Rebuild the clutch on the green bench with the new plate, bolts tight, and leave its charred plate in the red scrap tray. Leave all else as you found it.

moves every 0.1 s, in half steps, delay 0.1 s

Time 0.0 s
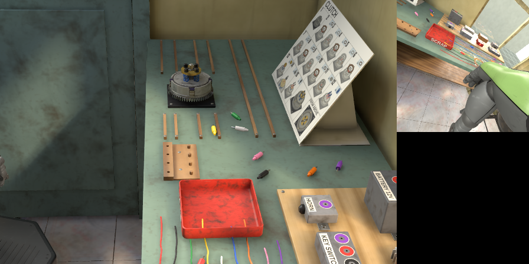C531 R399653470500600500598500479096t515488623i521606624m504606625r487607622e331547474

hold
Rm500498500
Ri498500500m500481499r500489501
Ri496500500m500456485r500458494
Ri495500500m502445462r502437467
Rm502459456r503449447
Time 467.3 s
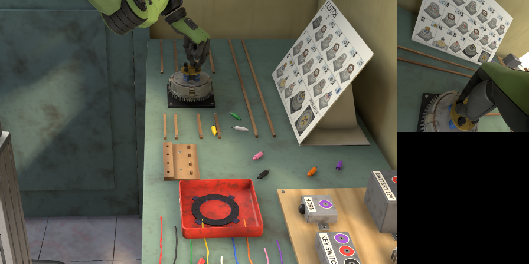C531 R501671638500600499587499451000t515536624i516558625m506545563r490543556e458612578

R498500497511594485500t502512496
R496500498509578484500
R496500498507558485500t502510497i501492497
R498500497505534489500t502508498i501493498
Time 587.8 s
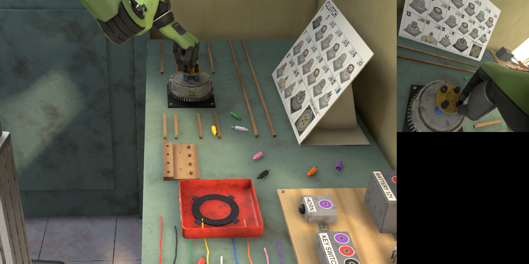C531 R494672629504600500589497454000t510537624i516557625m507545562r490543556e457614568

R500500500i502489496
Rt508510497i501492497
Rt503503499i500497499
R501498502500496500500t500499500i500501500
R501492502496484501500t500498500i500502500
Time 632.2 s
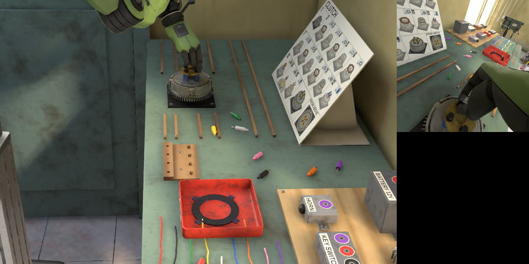C531 R502672630524597508539497408000t512536624i518557625m507544563r490542557e456613582

R505482507481440518500
R505482511474422523500t501498500i499501500m500500503r500499502
R504488519473412524500t502497501i498502500m500500506r500499505
R501494526475410520500t502497501i497502500m500499507r500499506
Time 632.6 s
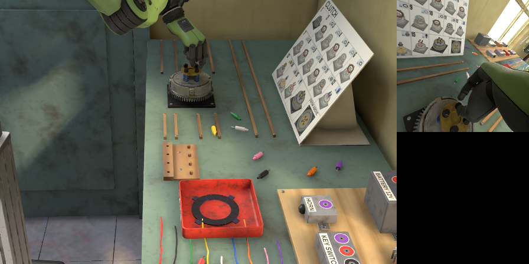C531 R502669631511599502572494430001t512535623i519559625m507544564r490542557e458612577

R499498530479410515500t502498501m500500506r500499506
R498500528481410508500i499501501m500500502
R499506523482410503500m500500502
R495514518480412499500m500500502r500500501
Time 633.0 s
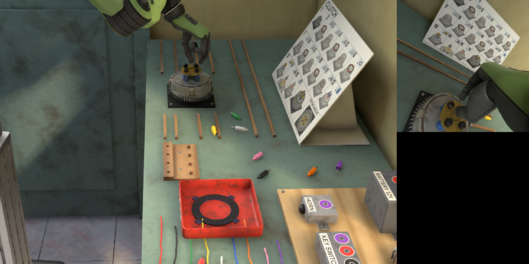C531 R502668636503599489599496488005t514532624i516561625m507543572r490540565e461611571

R495518511483428497500r500500501
R496518505488448496500
R497512502493472497500
R498506501497488499500m500500501
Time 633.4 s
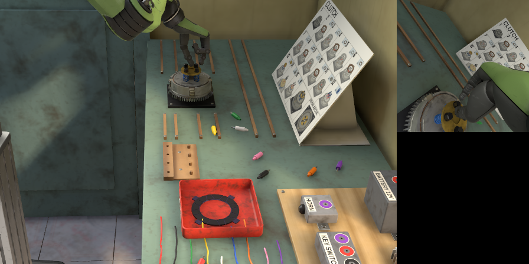C531 R502671638512597481592496540006t514532624i516562626m507543573r490540566e462610565

hold
hold
R499500498500502500500t500504500i500495499
hold
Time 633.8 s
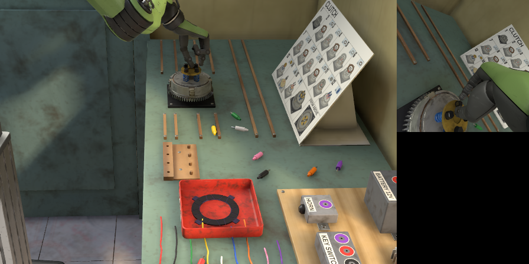C531 R502671638514597480589497545005t514532624i516561626m507543574r490540566e462610564

Rt500504500i500496500
R498498501500502500500t501505499i501495499
R500498500504512502500t502516494i503484493m500500497r500501498
R502500499507524503500t503525489i505475487r500500497
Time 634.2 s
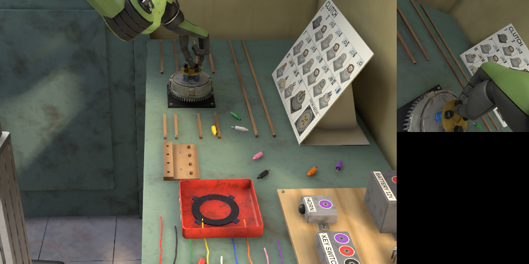C531 R501671638512597480591497541000t515536624i516557625m507543574r490540565e462610564

R502500499511540505500t503521491i504479490m500500497r500500497
R502500499515552504500t503522491i504479490m500500497r500500497
R501500497515558504500t504524490i504478490m500500497r500500497
R501500497514558503500t506523490m500500497r500500497
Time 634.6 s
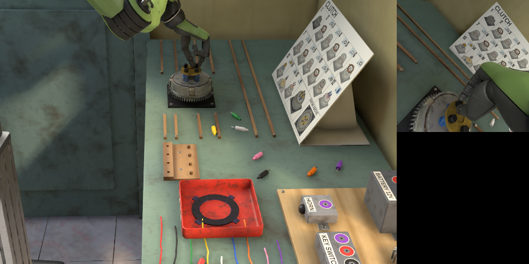C531 R502672638504599487600497509000t511537623i516556624m507543570r490540561e461611569

R499500496513554501500
R499500496510546500500t508521492i503479491m500500497r500501497
R501500497504528499500
R499500498t509519493i502481492m500500497r500501498
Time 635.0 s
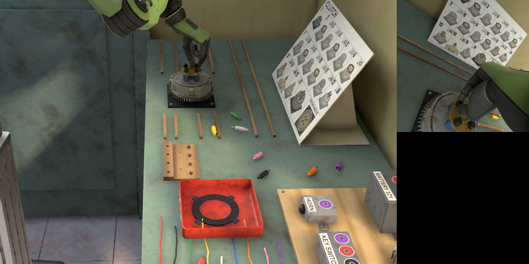C531 R502672638500600494598499478000t511537623i517556625m507544567r490541558e459612574

R499500498500502500500t509518494i503483493m500500497r500501498
Rt509516494i503485493m500501498
Rt507512496i502489496
Rt502505499i501496499m500500501r500500501
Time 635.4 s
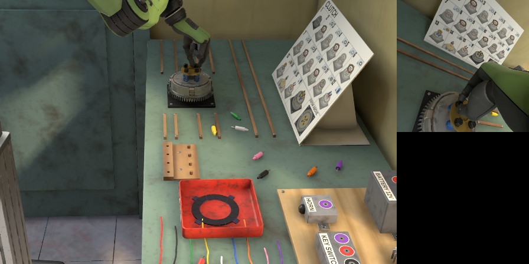C531 R502672638500600494597499476000t512536624i517556625m507544564r490542556e459612575

R498498501500496500500t499500500i499501500
R498492501497486499500t499498500i499502500
R497486499494474499500t499497500i499503500
R495482496491458497500
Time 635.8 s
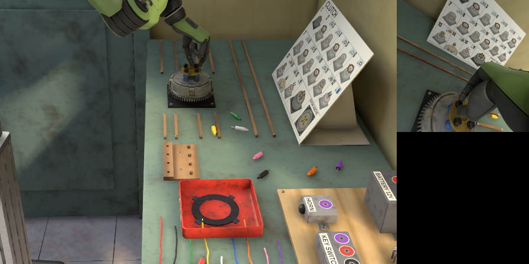C531 R501671638501600492598498482001t512535624i516559625m507544565r490542557e459612574

R489484491485446496500t501498500m500500502r500499501
R483490485482440495500t502499500i500502500m500498504r500499505
R476496480482438495500t503499500m500498504r500499505
R474500477484436494500m500498504r500499506
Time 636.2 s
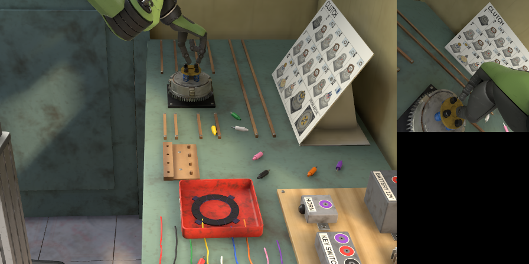C531 R499668634510598482596495526004t513532624i516561625m507542568r490541561e463609562

R471502476485436493500m499500502r500499504
R476506480487438495500m499500502r500500503
R481514486488442494500t501500500m500500502
R489518495492452496500m500500502r500500501
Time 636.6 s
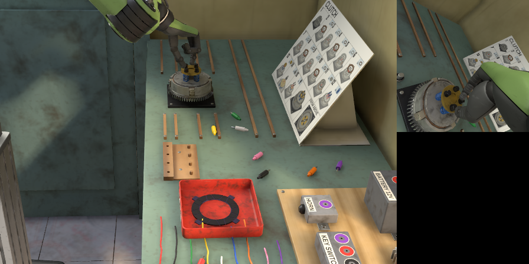C531 R495668630522595480578495562005t514532624i516562625m506542571r490540565e466606553

R494520499493464497500m500501502
R497514499496480498500
hold
Rm500501501
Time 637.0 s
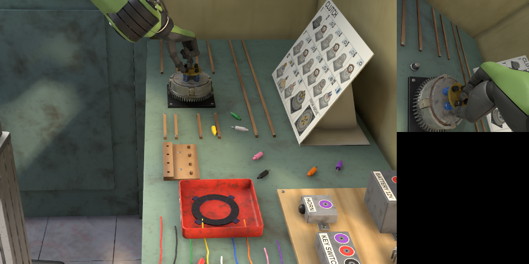C531 R494671630528594481562497578005t515532624i516562625m506542573r490540566e467604548

Rm500501501
R500500500t500503500i500496500
hold
R501500502t500503500i500495500
Rt500503500
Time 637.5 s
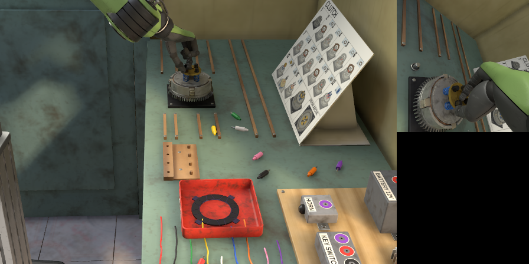C531 R494671630528594482562497578002t515534624i516559625m506543574r490540566e467604548

R500500500501502502500t501504499i501495498
R500500500502512503500t502516494i503483493m500500498r500500498
R502500499503522505500t503526488i505474487m500500497r500500497
R503500501506538505500t503525489i505475488m500500497
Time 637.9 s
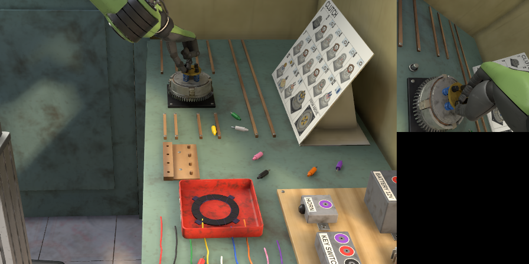C531 R494672630526595481567497574000t515536624i516556625m506543573r490540565e466604549

R503500501508550509500m500500497r500500497
R503500501510554508500m500500497r500500497
R503500498512556506500t504523491i505477489m500500497
R503500498513556505500t505522491i504478490m500500497r500500497
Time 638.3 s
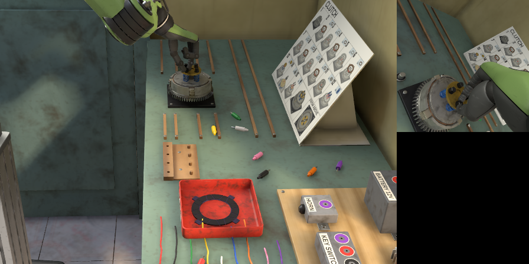C531 R494672630514597481588497547000t513537623i516556625m506544569r490540561e464608554

R502500496512556504500t506520492i504480491m500500497
R502500496512552504500t506519493i504481492m500500497r500501497
R501500497511544502500t506518493i503482492m500500497
R501500497507526500500t506517494i503483493m500500497
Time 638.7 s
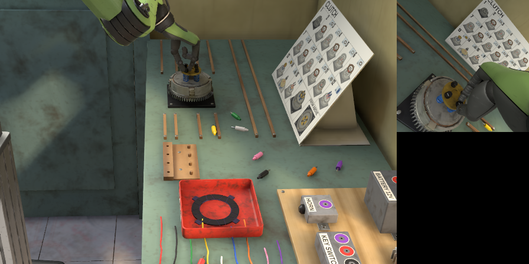C531 R495672630504599487600497507000t512536623i516556625m507544565r490541557e461611561

Rm500501498r500501499
Rt507517494i503484493
R499500498m500501499r500501499
Rt505513496i502488496
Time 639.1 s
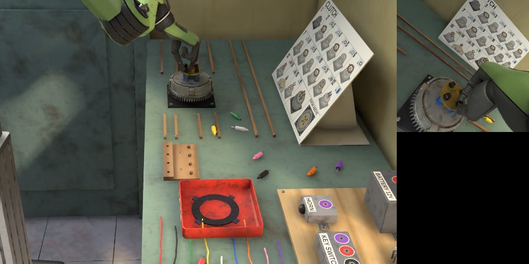C531 R495672630504599488600497503000t513536623i516556625m507545563r490542556e460611561

Rt501504499i500496499
R497498499500502500500t500499500i500501500m500499501r500499501
R499492498502508499500t500498500i500502500
R500486500503512498500t500497500i500502500
R498482504506518498500
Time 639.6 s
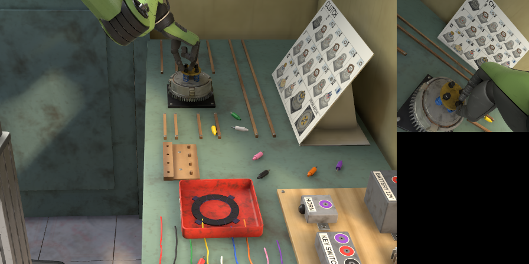C531 R494671630504599488600496501002t513534624i516558625m507544564r490541557e460611561

R498482508507526500500i499502500m500500502r500500502
R499488516510528500500t501499500i499502500m500499505r500499505
R500496522510528500500t502500500i500502500m500500504r500499506
R500498524509528503500t502500501i500502500m499500507r500499506
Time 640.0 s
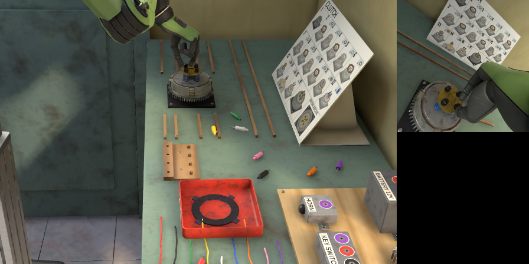C531 R494668631503600493599496484005t513532624i516560625m507544566r490541559e460612565

R499500523508530502500
R498504518507530503500m500500505
R498510511505528504500m500500502r500500501
R499516506504522502500
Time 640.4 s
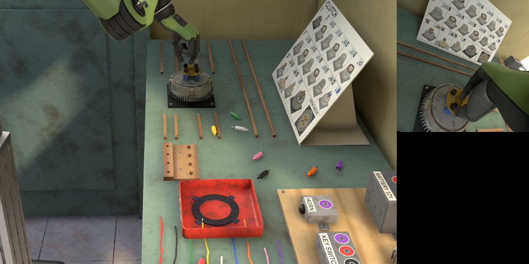C531 R494669637500600499592499461006t515532625i516562625m506544573r490540565e457613574

R500518500503516501500m500500501r500500501
R500510500
R500504500500504500500
R500500500
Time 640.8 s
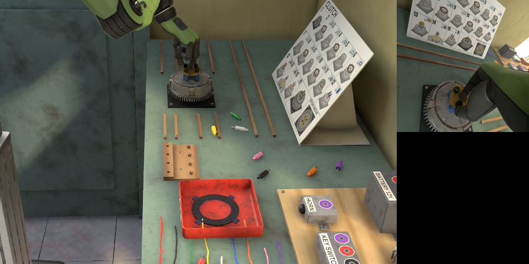C531 R494671637499600501588501453006t515532625i516562625m506543574r490540566e456614576

hold
Rt500505500i500496500
hold
Ri500495500
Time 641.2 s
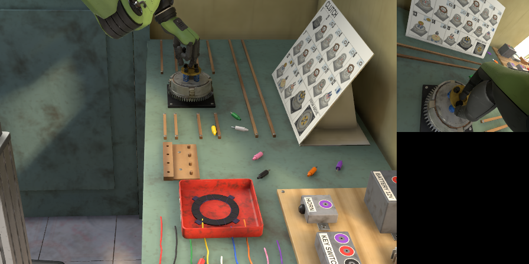C531 R494671637499600501588501452004t515533625i516561625m506543574r490540566e455614577

Rt500504499i500497499
R501500497500502500500t501511496i501491497m500500497r500501498
R501500497500510500500t502516494i503486494r500500497
R499500498502522499500i502488495m500500497r500500497
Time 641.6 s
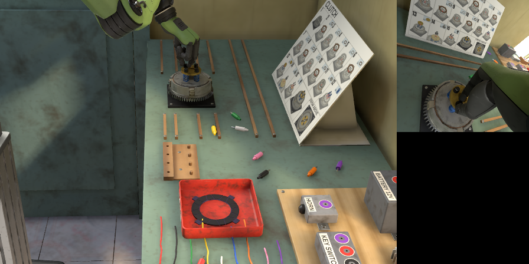C531 R494671637499600501587501451000t515536625i516557625m506544573r490540565e456614577

R500500500502538499500t501516494i502488495m500500497r500500497
R500500500502550496500t502519493i502485494m500500497r500500497
R497500499503556493500t503521492i503483493m500500497r500500497
R497500499503556491500t503522491i503482492m500500497r500500497
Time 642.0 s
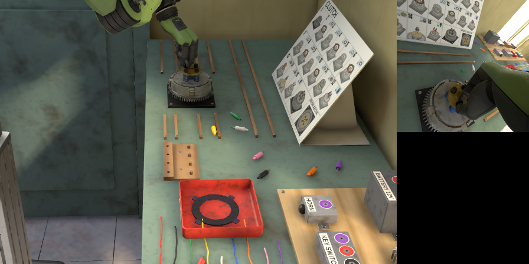C531 R494672637503600502566500425000t514537624i516557625m506544569r490540561e453613585

R496500498505552487500t504521491m500500497r500501497
R496500498507544485500t505521492m500500497
R496500498505526489500
Rt507521491m500500497r500501498
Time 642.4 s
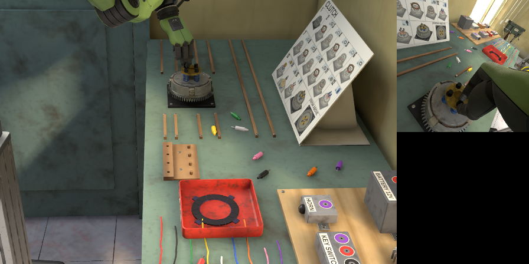C531 R494672637512599504541499409000t512537624i516557624m507544566r490541558e452613590

hold
hold
Rt503511497i501491497
R499498498499494503500t499500500i500499500m500500501r500499501
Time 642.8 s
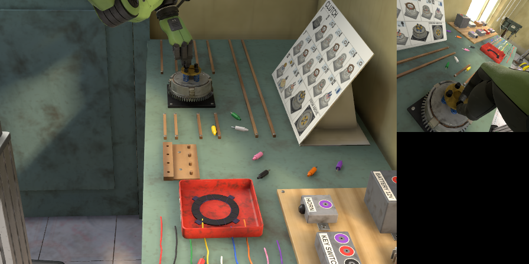C531 R494672637513599504540499408000t513537624i516557625m507544563r490542556e452613591

R500492500496478508500t500498500i500501500
R503484501492458513500t500498500i500503500r500500501
R507480500490428514500
R510482500492406513500t501497500m500500502r500500502
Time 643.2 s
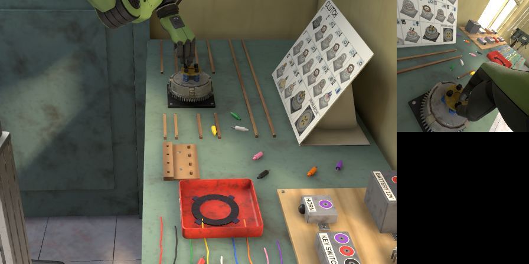C531 R494670637506600502558499419002t512535624i516559625m507544564r490541557e453613588

R513490501488396508500m500499505r500499505
R515496504486394505500t502498500i500501500m500500504r500499506
R519500506480392499500i499501500r500499506
R518500509475392495500m500500502
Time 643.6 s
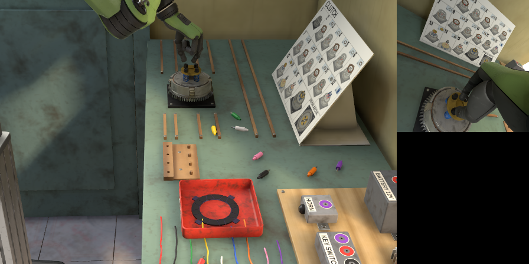C531 R497668637501600495598498479005t514532624i516561625m507544568r490541562e458612573

R515500507470394492500
R510502508466396487500i500501501m499500502r500500501
R505508504469396483500m499500502
R501514502472398481500m500500502r500500501
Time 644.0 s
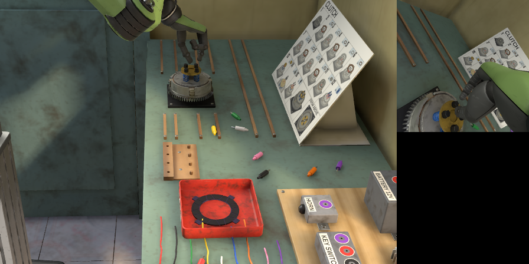C531 R500668638519596479585495553006t514532624i515562626m506543570r490540565e463609563

R499520498480416482500m500500502
R496520498488438486500m500500502
R496512498494466492500m500500502
hold
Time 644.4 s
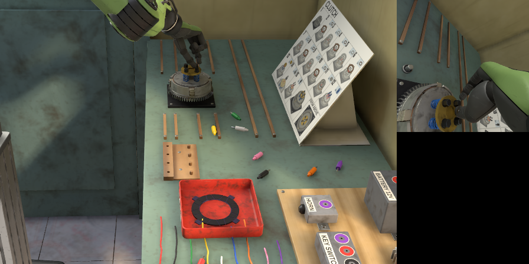C531 R501671638540590484544497590006t514532624i516562626m506543573r490540566e466605554

hold
hold
R498502501
Rt500504501i500494500
hold
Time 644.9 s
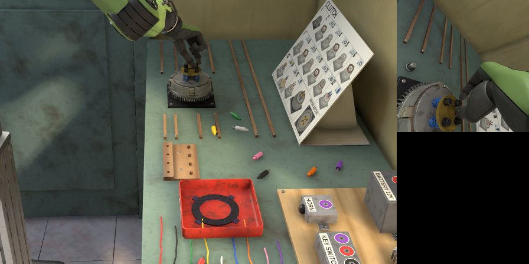C531 R501672638541590484542497591006t514532624i516562626m506543574r490540566e466605553

Rt501504500
Rt501504498i501494498
R501500502501508502500t501509497i502490496m500500498r500500498
R501500502503518505500i502490496m500500497r500500497
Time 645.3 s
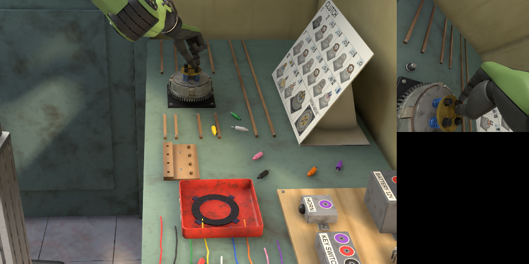C531 R501672638541590484542497590000t515535624i516557626m506543574r490540566e466605554

R501500502506532508500t501511497i502490497m500500497
R503500501508546512500t502515495i502486495m500500497r500500497
R503500501509556513500t503515495m500500497r500500497
R504500499512558514500t503514496m500500497
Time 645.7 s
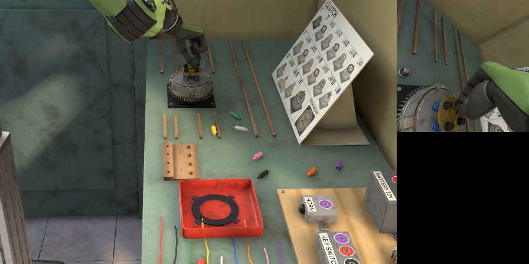C531 R501672638530593479565497576000t513536624i516556625m506543570r490540562e464608559

R504500499515556511500t505512496i502488495m500500497r500500497
R505498497514552510500t506511497i502489496m500500497
R502498496509538506500t507510497i502491497m500500497r500501497
R501500497504518502500m500500497
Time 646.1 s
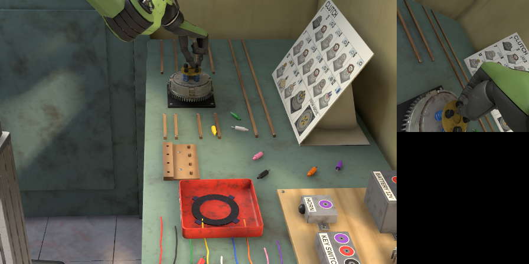C531 R501672638515597480587497550000t511535624i516556625m507544567r490540559e462610563

Ri501491497r500501498
R499500498500500500500m500501498r500501499
Rt507510497
Rt503505499i500495499
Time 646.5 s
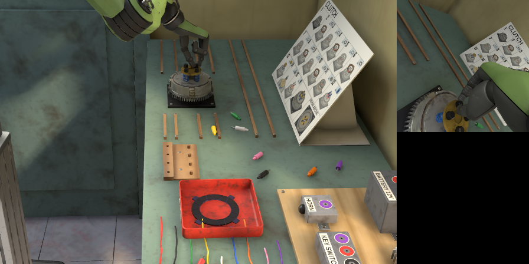C531 R501672638513597481591497542000t512535624i517556625m507544564r490542557e462610564

Rt499500500i501500500m500499501r500499501
R499496498499494498500t500499500i501501500
R497488499495486496500t500497500i500502500
R496484498493472493500t500496500i499503500
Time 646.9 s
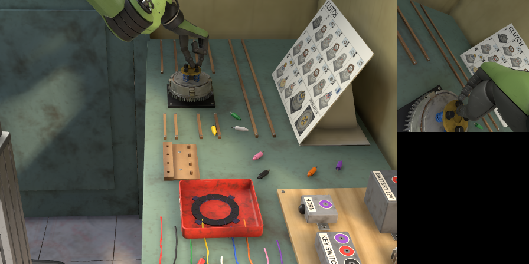C531 R501671638514597480589496545002t511534624i517558626m507544564r490541557e462610564

R491482494489460491500t500497500
R483488485488452489500t501499500i499503500m500500502r500500503
R476494480490450490500t502500500m500500507r500499505
R472500473494450492500t503500500r500499506
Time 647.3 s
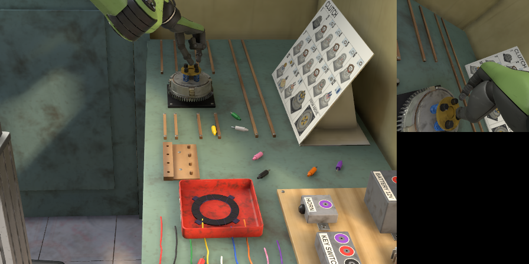C531 R499668636526594478572495569006t512531624i516561626m507543565r490541559e465607558

R473500472495450493500m500500503r500500505
R475504474497450495500m500500502
R479510480497450495500m500500502r500500502
R485516486495456496500
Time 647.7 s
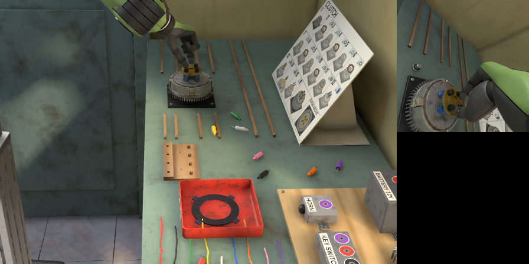C531 R495668631537592487543495590006t514531624i516562626m507543571r490540565e470599547

R493520493498464497500m500500502
R498516497499478498500m499500502
R499508498499490498500
hold
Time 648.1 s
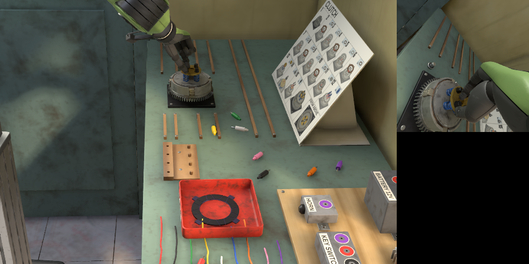C531 R494671630542591494522496598006t514531624i516562626m506543574r490540566e472595543

hold
R500500500
Rt501505500i500494499
hold
Ri500495500
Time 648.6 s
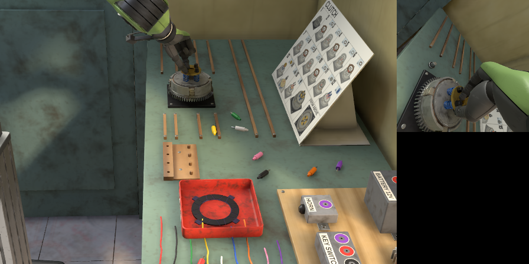C531 R494672630542591494522496598003t515533624i516559626m506543574r490540566e472595542

Rt501504499i501496499
R500500500501506502500t502515495i503485494m500500498r500501498
R501500502502516503500t503523490i505477489m501500497r500500497
R501500502502532506500t502520492i503481491
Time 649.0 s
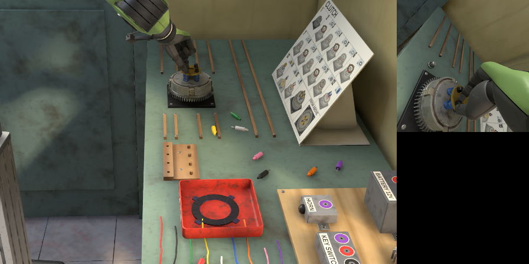C531 R494672630540591493526496596000t515536624i516556625m506543572r490540564e472596543

R502500503503544508500t502520492i504481492m500500497r500500497
R502500503504552509500m500500497r500500497
R504500502505556511500t504521492m500500497
R501502502508556512500t504519493m500500497r500500497
